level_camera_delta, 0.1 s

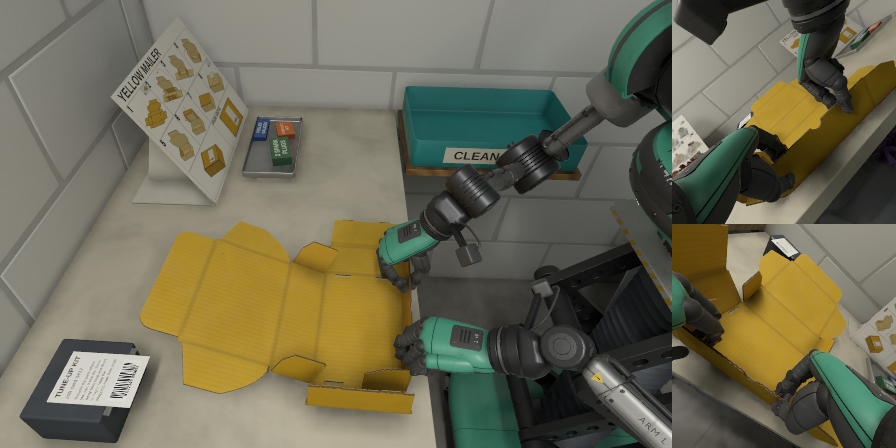R 125 616 489, 13 99 1, -99 13 5, 0, tips 15 31 123, 22 43 123, 6 43 123, -11 43 56, -22 42 51. L 134 615 346, -31 94 12, 89 33 -31, 13, tips 15 -36 124, 23 -67 126, 6 -62 126, -10 -40 66, -22 -39 60. Base. Camera 670, 1 69 72, 100 -2 0

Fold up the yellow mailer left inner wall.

R501508501500500499500t504538481i494484490m497486490r500500500l501499501 L499500500500500500497t499497500i500500500m500501499r500500500l500500500 B500500500
